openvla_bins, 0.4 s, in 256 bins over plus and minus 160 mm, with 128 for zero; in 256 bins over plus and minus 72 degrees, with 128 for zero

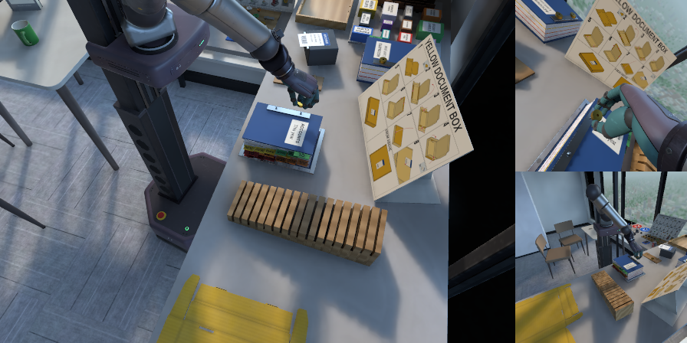R 132 -208 1014, 1 54 84, 99 11 -8, 17, tips 16 30 125, 24 63 126, 6 60 125, -10 43 56, -22 42 51. Base. Camera 882, -2 -54 -84

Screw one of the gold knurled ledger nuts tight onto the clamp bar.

129 133 133 128 128 128 5 128 127 128 128 130 128 128 129 128 128 127 130 128 128 130 128 128 128
